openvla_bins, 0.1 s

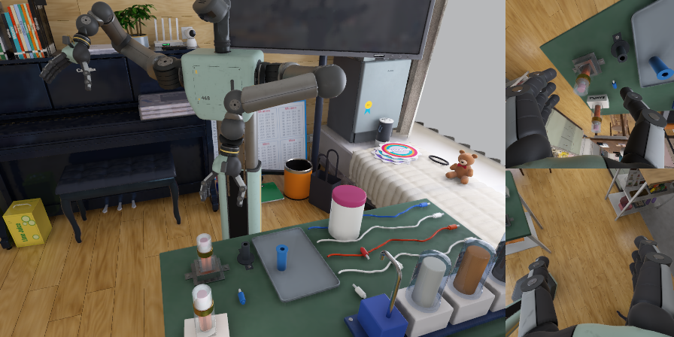R -667 -313 1188, -20 96 -21, -97 -22 -8, 126, tips 0 -75 145, 23 74 147, 0 74 147, -23 74 147. L -98 96 1077, -16 96 25, 97 20 -14, 101, tips 0 58 145, 23 -57 147, 0 -61 147, -23 -57 147. Base. Camera 838, -1 -87 -48

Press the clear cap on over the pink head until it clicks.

128 128 128 128 128 128 255 128 128 128 128 128 128 128 128 128 128 128 128 129 125 130 126 127 129 204 128 128 128 128 128 128 128 130 128 128 128 128 128 128 128
